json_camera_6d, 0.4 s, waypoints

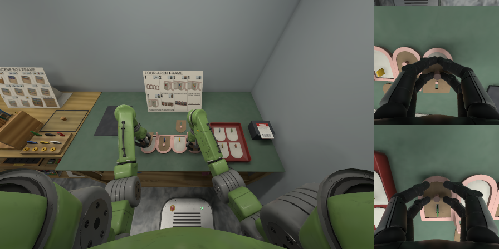R 50 137 774, 1 67 74, -100 0 2, 26, tips 18 -21 146, 18 21 146, -18 21 146, -18 -21 147. L -252 112 737, 7 62 78, -100 4 6, 0, tips 18 7 146, 18 -4 146, -18 -10 146, -18 14 146. Base. Head 0 54. Camera 751, 0 -58 -81
{"right": {"position": [0.050, 0.137, 0.774], "rotation": [-0.014, 0.743, -0.669, -1.000, -0.001, 0.020], "gripper": 0.026, "thumb": [0.018, -0.021, 0.146], "index": [0.018, 0.021, 0.146], "middle": [-0.018, 0.021, 0.146], "ring": [-0.018, -0.021, 0.147]}, "left": {"position": [-0.252, 0.112, 0.737], "rotation": [-0.008, 0.781, -0.625, -0.998, 0.037, 0.059], "gripper": 0.000, "thumb": [0.018, 0.007, 0.146], "index": [0.018, -0.004, 0.146], "middle": [-0.018, -0.010, 0.146], "ring": [-0.018, 0.014, 0.146]}, "base": [0.000, 0.000, 0.000], "head": [0.001, 0.948]}

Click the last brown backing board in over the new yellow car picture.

{"right": {"position": [0.015, 0.062, 0.762], "rotation": [-0.013, 0.761, -0.649, -1.000, -0.007, 0.012], "gripper": 0.026, "thumb": [0.018, -0.021, 0.146], "index": [0.018, 0.021, 0.146], "middle": [-0.018, 0.021, 0.147], "ring": [-0.018, -0.022, 0.147]}, "left": {"position": [-0.251, 0.112, 0.736], "rotation": [-0.008, 0.781, -0.624, -0.998, 0.037, 0.059], "gripper": 0.000, "thumb": [0.018, -0.003, 0.141], "index": [0.018, 0.011, 0.138], "middle": [-0.018, 0.005, 0.139], "ring": [-0.018, -0.001, 0.139]}, "base": [0.000, 0.000, 0.000], "head": [0.000, 0.948]}
